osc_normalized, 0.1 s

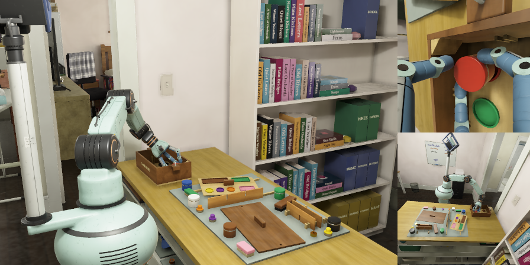R 452 -470 875, -40 -62 -68, 44 52 -73, 41, tips 0 -23 143, 29 11 145, -29 11 146. Base. Camera -1316 241 1586, 87 -41 -28, -43 -90 -1

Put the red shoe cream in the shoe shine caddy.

[0.002, 0.002, -0.006, 0.000, 0.000, 0.000, 0.63, 0.000, 0.000, 0.000, 0.000, 0.000, 0.000, 0.000, 0.000, 0.000, 0.000, 0.000, 0.000]
